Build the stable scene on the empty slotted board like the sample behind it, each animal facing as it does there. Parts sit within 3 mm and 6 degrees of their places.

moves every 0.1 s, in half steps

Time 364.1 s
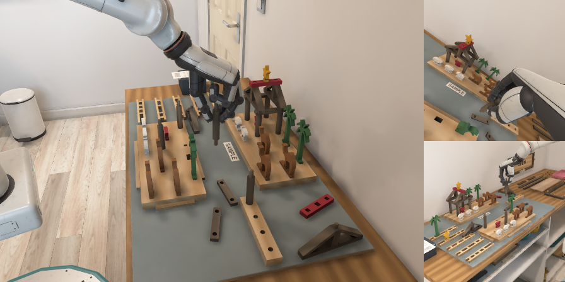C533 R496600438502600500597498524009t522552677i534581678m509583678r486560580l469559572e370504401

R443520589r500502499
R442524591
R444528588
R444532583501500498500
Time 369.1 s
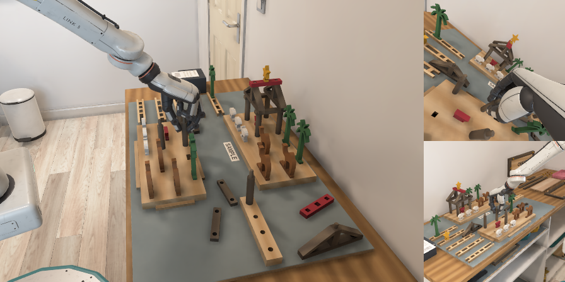C533 R472631474503600497597498524009t522552677i534581678m509582678r486562580l469559572e373506413

Rt500501500i500499500m500499500
Rt500499500i500501500m500501500
Rt500499500i500502500m500502500
Rt500498500i500503500m500502500
Rt500498500i500503500m500503500
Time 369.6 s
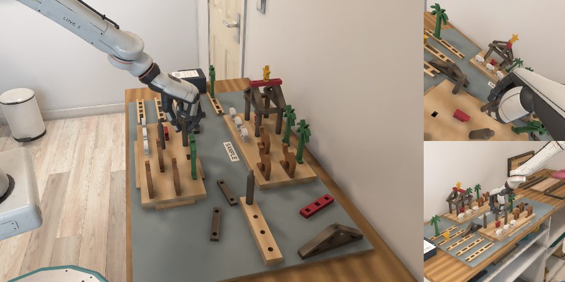C533 R472632474503600497597498524013t522550677i534583678m509585678r486562580l469559572e373506413

Rt500492500i500507500m500507500r500498503l501498503
Rt500489500i500511500m500511500r500498504l500498505
Rt499491499i500509500m500508500r500497509l501496506
Rr500499506l501498507
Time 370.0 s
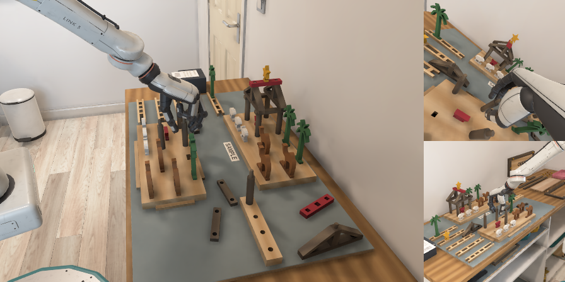C533 R472632474503600497597498524033t522540677i534593678m509594678r486559584l469556577e374506413

Rr500499504l501500505
Rr500500503l500501504
Rr500500503l500500503
Rr500500503
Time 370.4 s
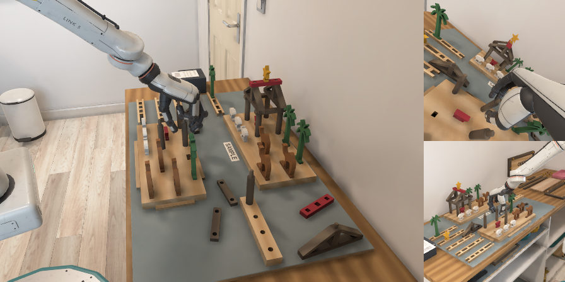C533 R472632474503600497597498524035t521538676i534595678m509595678r486558590l469556583e374506413

R499490497r500500503l501500502
R500476496r500499502l501500501
R507460488r500499502
R517444473
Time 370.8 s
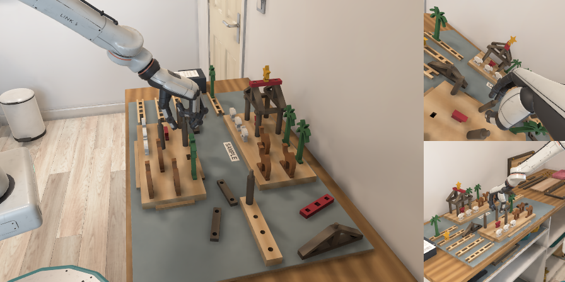C533 R473627473503600497597498524035t521538676i534595678m509595678r486558593l470556584e371505411

R529436457
R542442439
R554452425
R558462418502500501500
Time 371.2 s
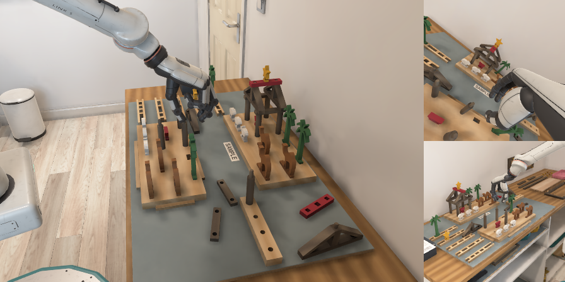C533 R482615461503600497597498524035t521538676i534595678m509595678r486557594l470555585e368504406

R559472416
R560480414
R560484414500500500500
R559486412
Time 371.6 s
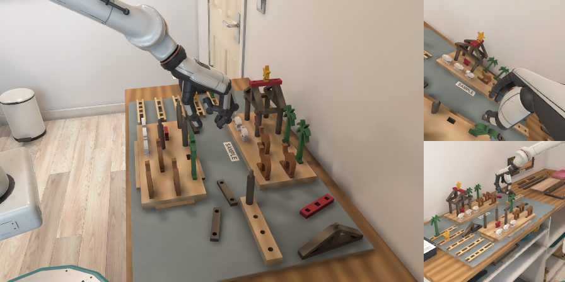C533 R495610443502600499597499525035t521538676i534595678m509595678r486557594l470555585e373505403

R558488413500500500500
R560488414500500500500
R560490414500500500500
R558496413500500500500
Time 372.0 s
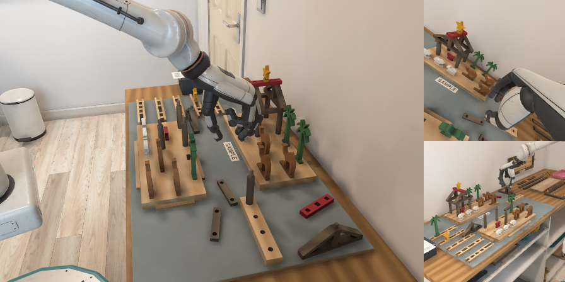C533 R509608425500600500597500525035t521538676i534595678m509595678r486557594l470555585e382507400

R555506419500500500500
R547522430500500500500
R533532450
R517534473
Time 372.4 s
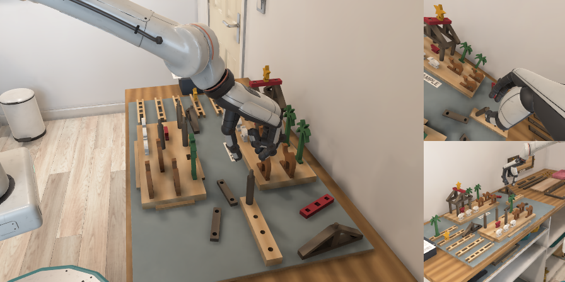C533 R519612410499600501597501525035t521538676i534595678m509595678r486557594l470555585e392512397

R505526491
R498512499
hold
hold
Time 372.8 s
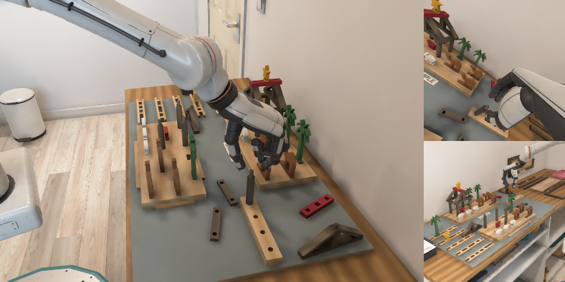C533 R520616409500600500597500525035t521538676i534595678m509595678r486557594l470555585e394512396

hold
hold
R495498502
hold
R496498502
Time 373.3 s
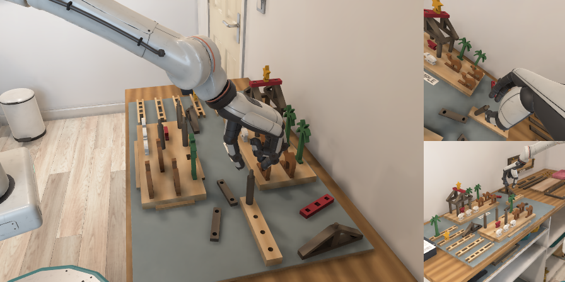C533 R520616409500600500597500525035t521538676i534595678m509595678r486557594l470555585e394512397

hold
hold
hold
R498514499
R498534499502500501500
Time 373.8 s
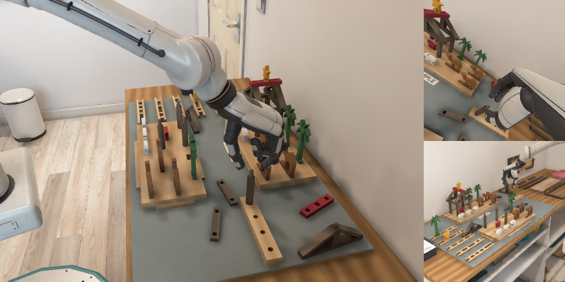C533 R520617409500600500597500525035t521538676i534595678m509595678r486557594l470555585e394512397

R498552499
R498556499t500502500i500497500m500496499
R498550499t500504500i500495500m500494499
R498538499t500504500i500495500
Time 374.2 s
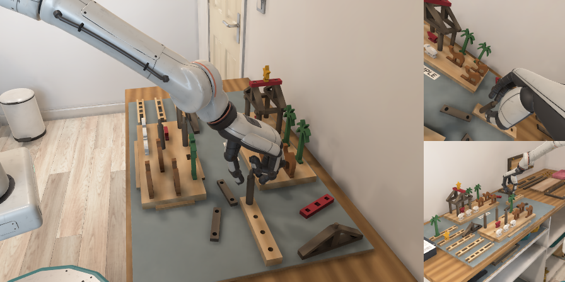C533 R520629409499600501597501525031t521540676i534592678m509592678r486557594l470555585e399515396

R496518500t500504500i500494500m500496500
R496504500t500504500i500494500m500496500
Ri500494500m500496500
Rt500504500i500494500m500496500
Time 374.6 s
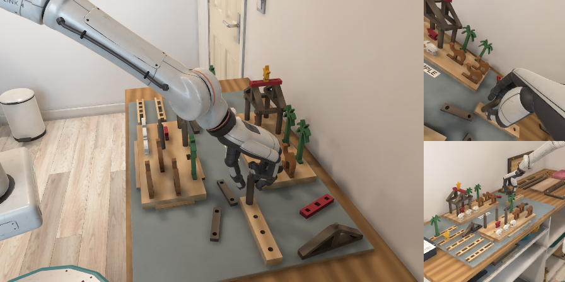C533 R520632409499600501597500525020t522545676i534585678m509586677r486557594l470555585e400516396

Rt500504500i500494499m500496500
Rt500504500i500494499m500496500
Rt500504500i500495500m500496500
R498488499t500499500i500501500m500496500
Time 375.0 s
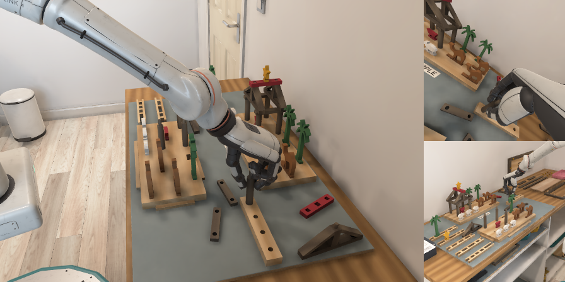C533 R520631409499600501597500525011t522548677i534579678m509582678r486557594l470555585e400516396

R497474501t500504498i499500499m500499499r500500499
R495450504t501509497i499498498m500498498r500500496l500501497
R490428510500502500500t501510497i499497499l501500496
R480416523500504500500i499496499m500497498r500500496l501501496
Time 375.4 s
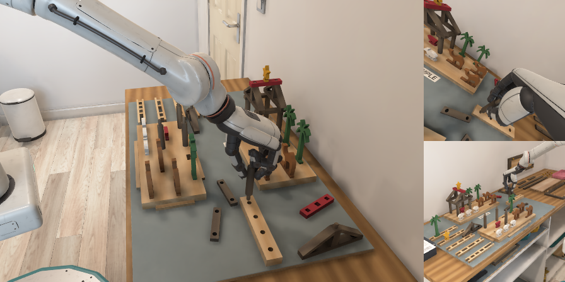C533 R519622410500600501597500524010t522550676i534579677m509582677r486557591l470556582e395513397

R466414540500506500500t500508498m500496498r500500496l501501496
R452424556500510500500t500509498i499495498m500495498r500500496
R444434567500512500500t501510497i499495498r500501496l500501497
R439450576499512502500r499501496l500501497
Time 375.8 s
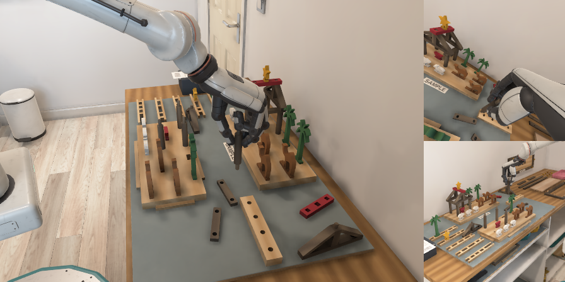C533 R510605421501600501598499517009t521550676i533579677m509582677r486557586l470557578e381507400

R436458581499512502500r499501496l500501497
R433470582500512500500r499501496l500501497
R431476585500512500500
R429482584499514502500r500502498l500501497
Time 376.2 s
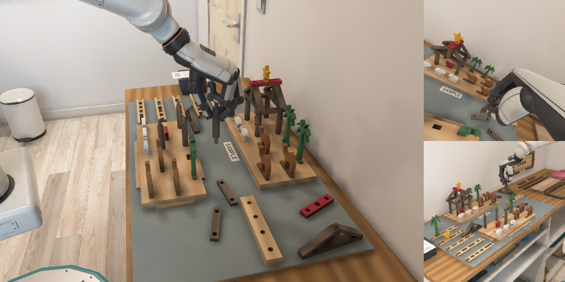C533 R496598438502600501600498508009t522550676i533579677m509582677r486558581l469559574e368504402

R430486587499514502500
R430492587501514503500
R432496583502512501500m500494498r499502499
R429500584502512501500
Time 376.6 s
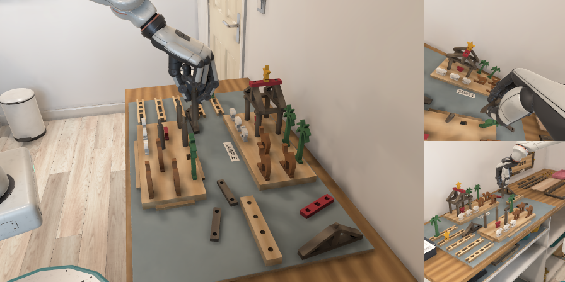C533 R481596457503600500600497496009t522550676i533579677m509582677r486560580l469559572e361503402

R429502584501514503500
R432508583501514503500
R432514583499512502500
R432522583499512502500
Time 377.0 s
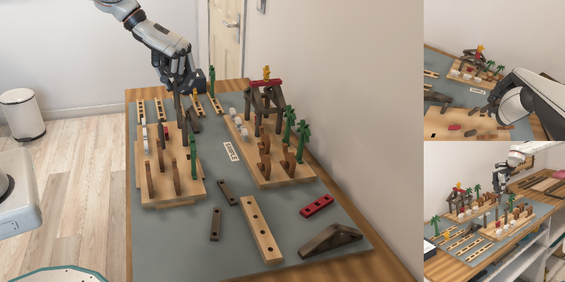C533 R467597475503600500599497486009t522550676i533579677m509582678r485561580l469559572e361503405

R432530583501512503500
R436544576501512503500
R443556569501512503500
R451570558501508503500
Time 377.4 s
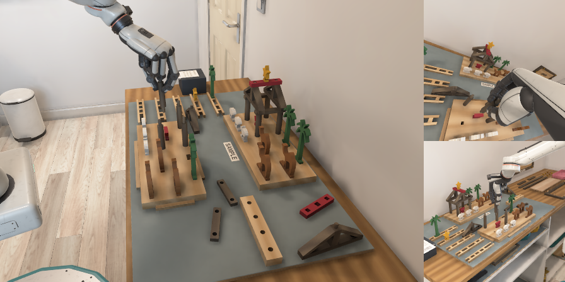C533 R453606492504600499597496476009t522550676i533579677m509582678r485561580l469559572e365505415

R466580540501506503500
R478576522
R490560510
R497538501502500501500
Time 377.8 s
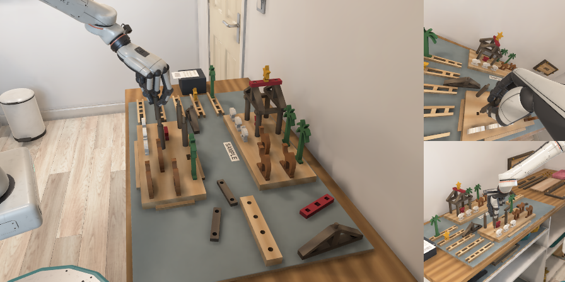C533 R447622498503600499596497473009t522550676i533579677m509582678r485561580l469559572e368508424

R499522497
R499508497
hold
hold
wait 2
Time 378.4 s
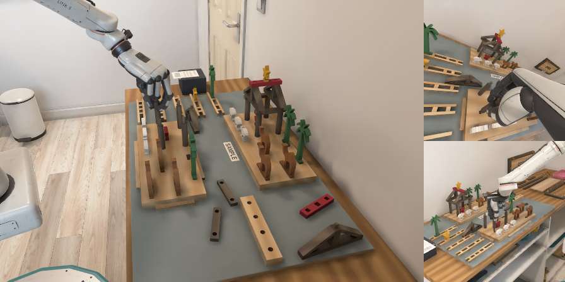C533 R447625498503600499596497473009t522550676i533579677m509582678r485561580l469559572e369509425

R500498496
R501498494
hold
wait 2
R499500497
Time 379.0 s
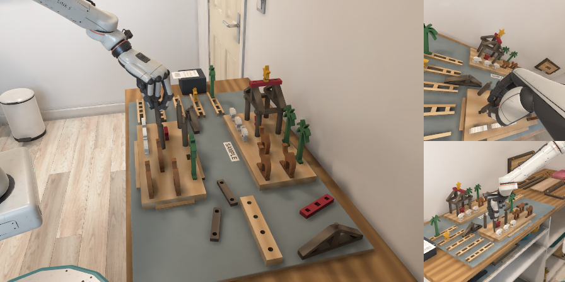C533 R448625498503600499596497473009t522550676i533579677m509582678r485561580l469559572e369508425

R498504499
R498508499
R498506499
R499504497
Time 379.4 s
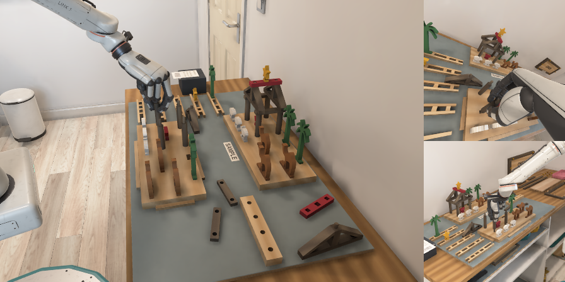C533 R447626498503600499596497473009t522550676i533579677m509582678r485561580l469559572e370509426

R499504497
R499506497
R499508497
R499508497
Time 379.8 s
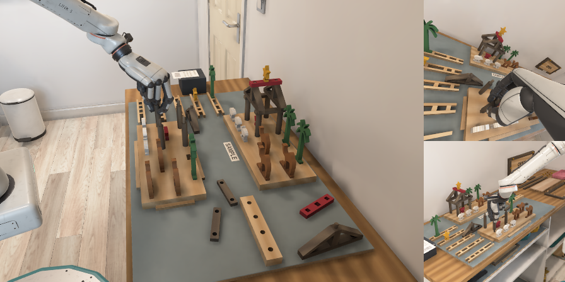C533 R447628498503600499596497473009t522550676i533579677m509582678r485561580l469559572e370509426

R499508497
R499508497
R499508497
R499508497
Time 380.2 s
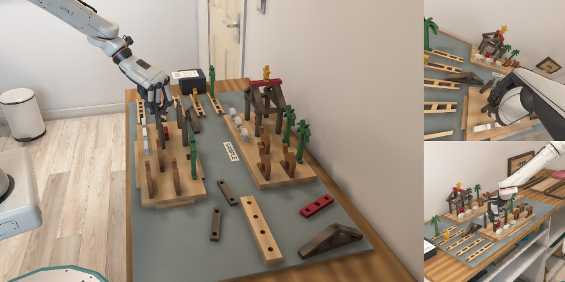C533 R447630498503600499596497473009t522550676i533579677m509582678r485561580l469559572e370510427

R499508497
R499506497
hold
R499500497
Rt501509498m499494497r500500499
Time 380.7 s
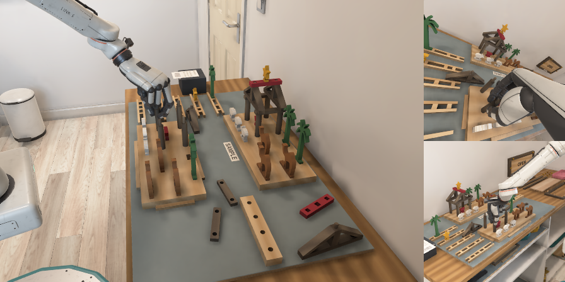C533 R447632498503600499596497473009t522550676i533579677m509582677r485561580l469559572e371510428

hold
Rt500505499i500498500m500497499
Rt500500499i500501500m501500500r500500501
Rt500499500m501501501
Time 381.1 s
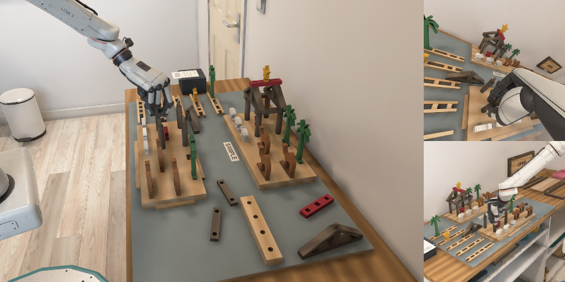C533 R447632498503600499596497473010t522549676i534579678m509582678r485561579l469559572e371510428

Rt500498500i500502500m500502500
Rt500498500i500502500m500503500
Rt500498500i500503500m500503500r500500499
Rt500491500i500511500m500510500r500498503l501498505
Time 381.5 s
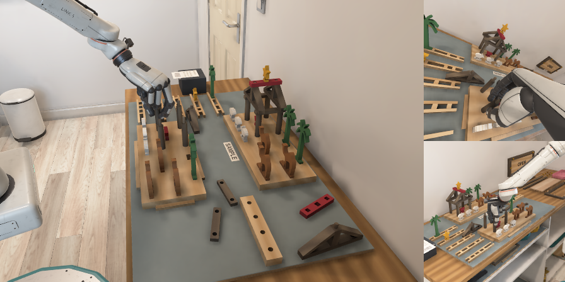C533 R447632498503600499596497473017t521546676i534583677m509586678r486561580l469559572e371510428

Ri500512500r500499505l500498504
Rm500507500r500498505l501497508
Rr500498509l501499504
hold
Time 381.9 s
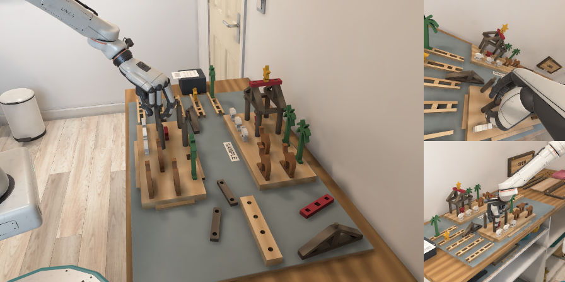C533 R447632498503600499596497473034t521539676i534594677m509594678r486558589l469556579e371510428

Ri500501501r500499507l501500502
Rt500500501r500500503l500500502
Rl500500502
R499490497l500500502
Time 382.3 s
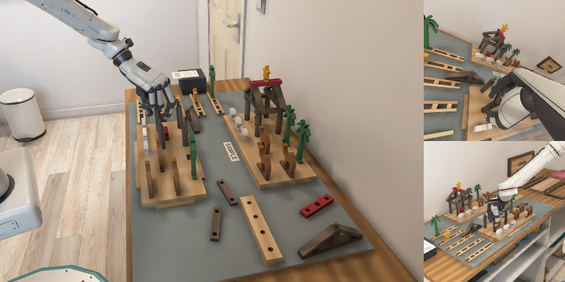C533 R447632498503600499596497473035t521538677i534595678m509594678r486557593l469556582e371510428

R499476497l501500502
R499460497l501500502
R501446498
R501444498l500499502
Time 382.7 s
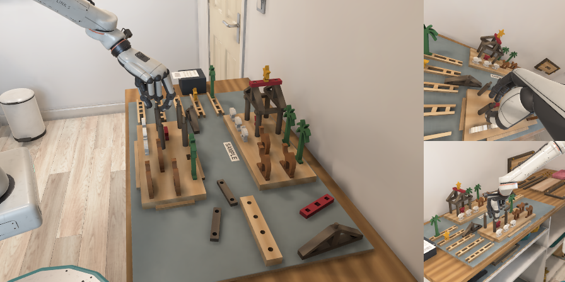C533 R447623498503600499596497473035t521539677i534595678m509594678r486557593l470556584e369508425

R499456497
R499476497
Rl501500500
R499496497
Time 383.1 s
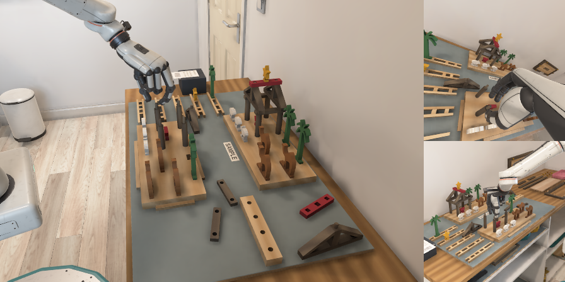C533 R447618498503600499596497473035t521539677i534595678m509594678r486557593l470555585e368507422

R499498497
hold
Rt500498500i500503500
Rt499487502i498516503m498489492
Rt500468503i496532503m498470466
Rt501459501i492539500m499468443
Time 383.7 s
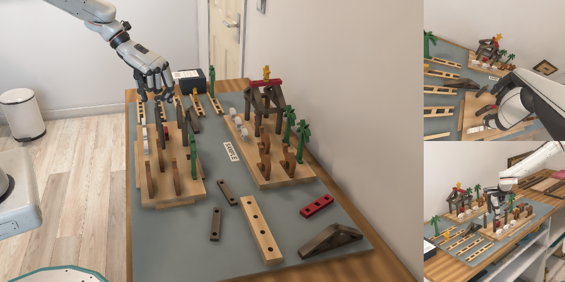C533 R447618498503600499596497473057t521517680i531619682m507571656r486557593l470555585e368507422

Rt501463497i493537495m501481443
Rt500475495i492523495m501497468
Rm501499487
Rm501501493
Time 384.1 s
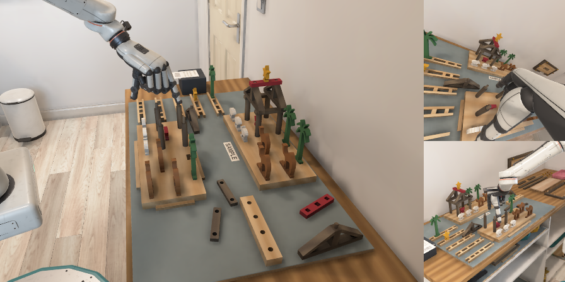C533 R447618498503600499596497473097t521485676i522647677m509560610r486557593l470555585e368507422

hold
hold
R499488497t500505501i499494501
R500474496500502500500t500511501i499488501
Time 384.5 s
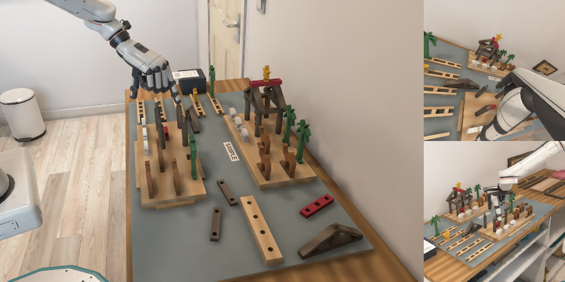C533 R447617498503600499596497472093t521487676i521641679m509562605r486557593l470555585e367507422

R504460489500508500500t500513501i500489500
R509454480500514500500t500513500i500492499
R517452466500526500500t500512500i500493499
R523456451500538500500t500513500i500488500
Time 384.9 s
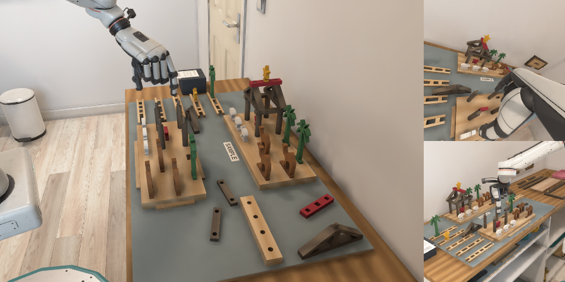C533 R450607493503600499591497458070t521504677i521629678m509562605r486557593l470555585e367506419

R528470442500544500500t500513500i500488500
R529484441500546500500t500512500i500488500
R530494439497548501500t500510499i500488493
R530498439497548501500t500509495i500488488
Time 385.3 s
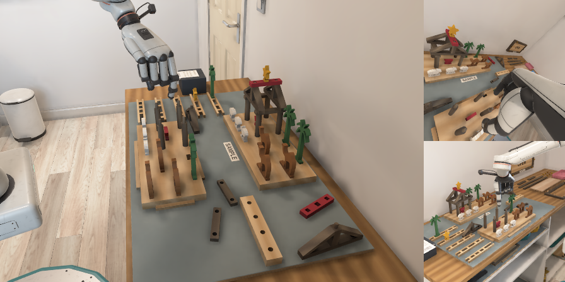C533 R456604480502600499571498429046t521519676i521611674m509562605r486557593l470555585e370507421

R529504441497546501500t500510488i502488481
R530506439498548499500t501509483i502489485
R531508437498548499500t500504490i502490491
R530508439499546502500t501504490i501492497
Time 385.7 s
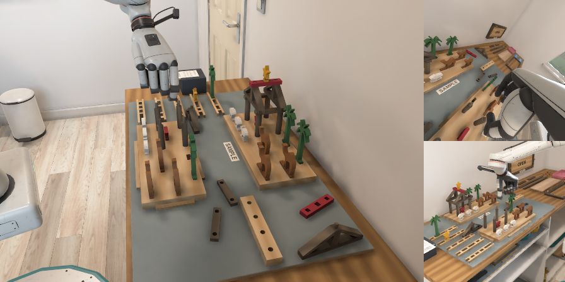C533 R463605468501600498542498409029t522529661i524597657m509562605r486557593l470555585e376510423

R528510438499548502500t502508494i501496500
R527510440497548501500t501504498i500499499
R527508440498546499500t500502500i500498499m500500499r500500499l500500499
R529508441500546500500t500498499i500499500m500500501r500500501l500501500
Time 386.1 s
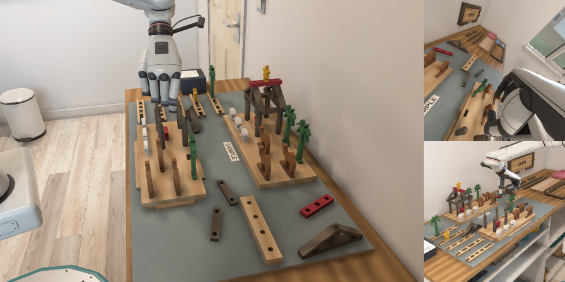C533 R469607455500600498507498400023t523534657i524594656m509562605r486557593l470555584e385513425

R527508440500546500500t500502498m500500501l501500500
R528508438498546499500r500500501l500500501
R527508440500546500500t501504499
R526508441499546502500t501505499i501497499m500500499r500500498l500500499
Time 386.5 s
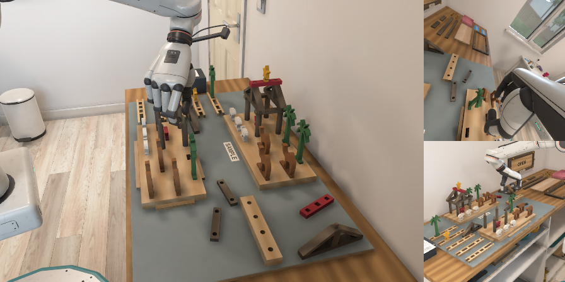C533 R475609442499600498471498404020t524536655i524593657m509562606r486557594l470555585e395517424

R527510440499546502500t501503500i500499500m499500500r500500499l501500500
R527512440500546500500t500501500i500498500
R525514439500546500500t500503499i500497499m500500497r500500498l500500498
R527514440500546500500t500499500i499500500m501500500r500500501l499500500
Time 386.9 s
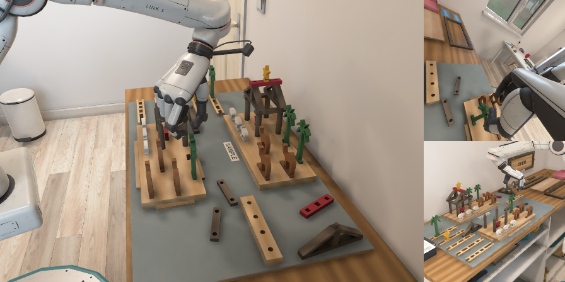C533 R482612430498600499440498420015t524540654i525591656m509562604r486557592l470556584e405523421

R527516440500546500500t500501500i500501500m500500501l500500501
R527518440500546500500l501500501
R526522441500546500500i500501500
R526524441501546498500
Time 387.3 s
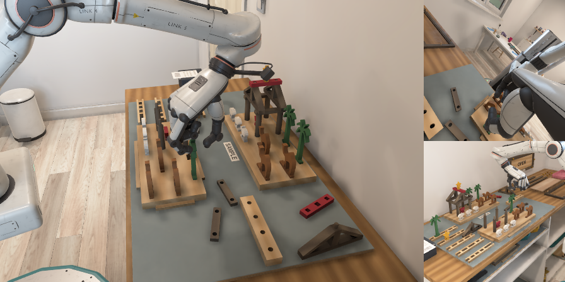C533 R488616417497600499415497447016t524540654i525592656m509561606r486557594l470555585e416531415

R526528441499546497500
R526532441498546499500
R526540441500546500500
R526548441501544498500
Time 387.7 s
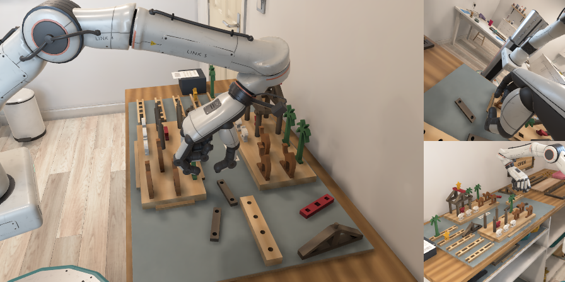C533 R494625404497600500402497480016t524540654i525593656m509561606r486557594l470555585e426541406

R523556447501540498500
R518562455501534498500
R514568467502524497500
R510570478500516496500
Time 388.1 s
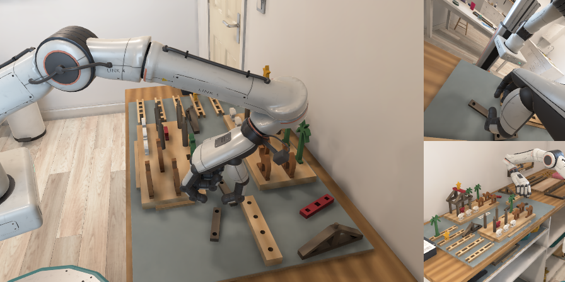C533 R499639396497600501400497503016t524540654i525593656m509561606r486557594l470555585e433551398

R505562491499508497500
R502552497501502498500
R500536500
R499522502
